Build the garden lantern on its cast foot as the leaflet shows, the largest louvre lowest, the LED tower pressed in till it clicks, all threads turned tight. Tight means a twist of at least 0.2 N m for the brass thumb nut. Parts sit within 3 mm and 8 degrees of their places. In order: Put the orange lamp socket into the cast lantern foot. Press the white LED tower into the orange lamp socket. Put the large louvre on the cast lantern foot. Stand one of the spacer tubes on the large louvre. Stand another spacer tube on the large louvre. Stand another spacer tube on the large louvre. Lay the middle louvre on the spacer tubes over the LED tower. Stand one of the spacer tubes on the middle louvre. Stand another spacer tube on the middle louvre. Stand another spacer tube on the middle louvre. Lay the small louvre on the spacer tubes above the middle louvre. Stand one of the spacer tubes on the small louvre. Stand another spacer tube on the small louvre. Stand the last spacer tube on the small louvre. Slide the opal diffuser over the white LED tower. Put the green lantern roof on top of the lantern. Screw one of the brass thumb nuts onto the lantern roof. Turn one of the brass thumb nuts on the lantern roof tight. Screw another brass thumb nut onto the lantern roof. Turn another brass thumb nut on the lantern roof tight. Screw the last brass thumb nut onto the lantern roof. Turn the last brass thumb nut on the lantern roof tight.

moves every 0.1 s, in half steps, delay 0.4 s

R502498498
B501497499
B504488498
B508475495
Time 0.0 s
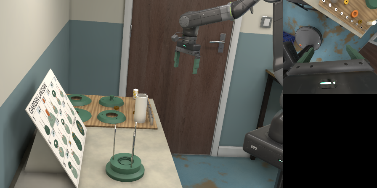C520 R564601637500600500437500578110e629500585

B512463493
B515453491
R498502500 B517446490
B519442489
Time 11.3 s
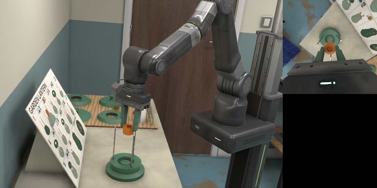C520 R503622508496600495417500555036e570513557

R500558502
R500538502
R502522502
R502516502
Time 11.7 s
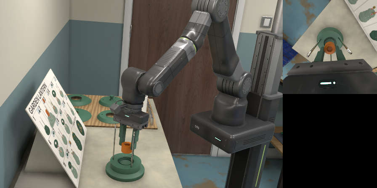C520 R503639508496600494416500555036e565519551

R502508502
R500502502
hold
hold
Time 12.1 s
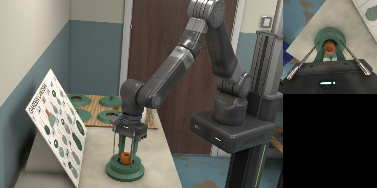C520 R503648508496600494416500555036e561524547

hold
R502498502500500500510
hold
hold
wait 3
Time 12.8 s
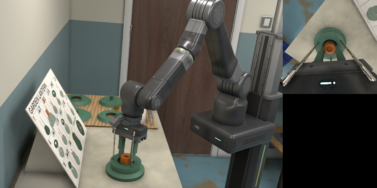C520 R503649508496600494416500555036e561524547

R500476502
R500450502
R500422502
R502406502
R502398500
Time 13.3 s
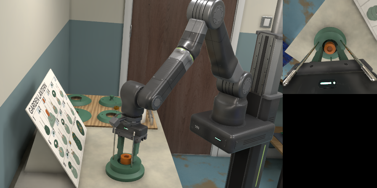C520 R504649508496600494416500555046e561524547

R500398502
R500408516500504500500
R502420536500510500500
R503444574500518500500
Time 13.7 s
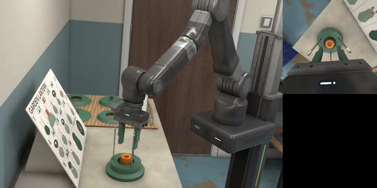C520 R503633508496600494416500555046e566517553

R505468609500524500500
R505486627500526498500
R504496629502526498500
R504502631502526500500
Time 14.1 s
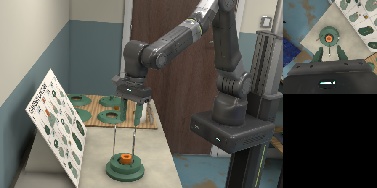C520 R504614512496600494418500558046e573509561

R506506631500526502500
R506510631500526500500
R506512631502526500497
R506514629502528500500
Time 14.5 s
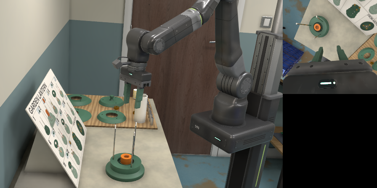C520 R504609537496600495430501572046e578502575

R506514629502528500500
R504518631502526500500
R504518631502526502500
R506520629502526502500
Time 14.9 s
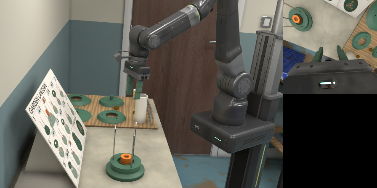C520 R505612565494600495446501584046e581498587

R505522627502526500500
R503522627502526500500
R504522629502528500500
R506524629502528500500
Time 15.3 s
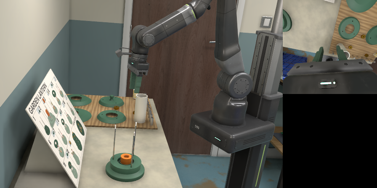C520 R506615594494600497464501593043e581497595

R505526627502526500500
R503528627502526502500
R503530627502526502500
R503532627502526500500
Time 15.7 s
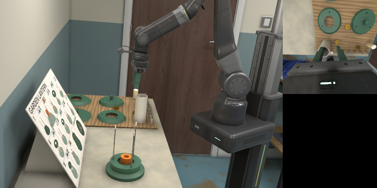C520 R507620621494600498484501599043e576499604

R505534625502528500500
R505540623502526500500
R503544613502524500500
R502548581502520500500
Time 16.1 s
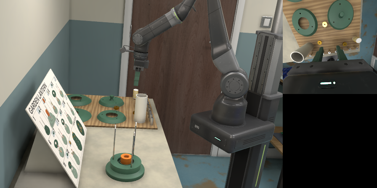C520 R508626649493600500503500600043e569502616

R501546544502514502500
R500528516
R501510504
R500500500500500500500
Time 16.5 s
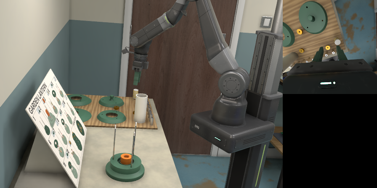C520 R509635675494600501523500597043e561510631

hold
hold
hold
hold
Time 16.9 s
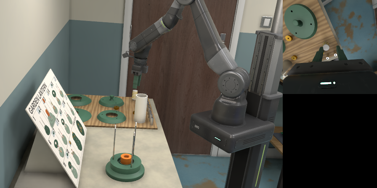C520 R509641681493600502529500596043e557514636

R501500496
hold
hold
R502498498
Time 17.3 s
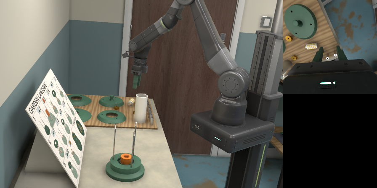C520 R509641681493600502529500596043e557514636

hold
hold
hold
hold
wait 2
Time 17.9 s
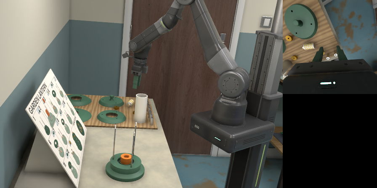C520 R509641681493600502529500596043e557514636

hold
R499486496501486504500
R499476492501470508497
R495478481502456512500
R491486471502446514500
R488494463500440516500
R488500459497438517500
R487506457494436515500
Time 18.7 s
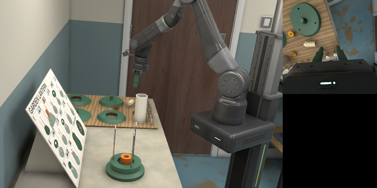C520 R508638680489599501514500599043e559512635

R489508457494436515500
R492512459492436515500
R492512459490436514500
R494514458488434512500
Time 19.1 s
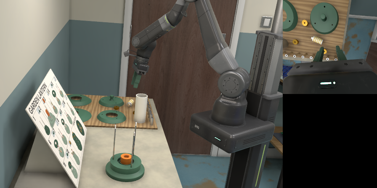C520 R506638672479597493469500595040e562510633

R496516460485434510500
R496522464485436508500
R499524470485442508500
R501526482489458506500
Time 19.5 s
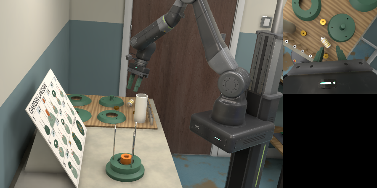C520 R503640663476594476428500570040e560512635

R503524491494474503500
R503514495498488500500
hold
hold
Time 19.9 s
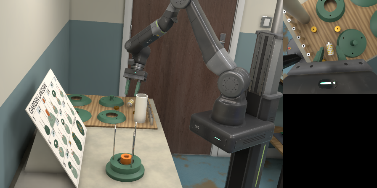C520 R503645656486589457405500531040e553518640

hold
hold
hold
hold
hold
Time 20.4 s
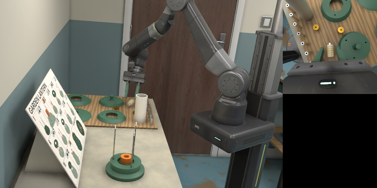C520 R503648655489589455403500524040e550522641

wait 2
R500516500
R500532500
R502536498
R502528498
R502520498
R502516500
hold
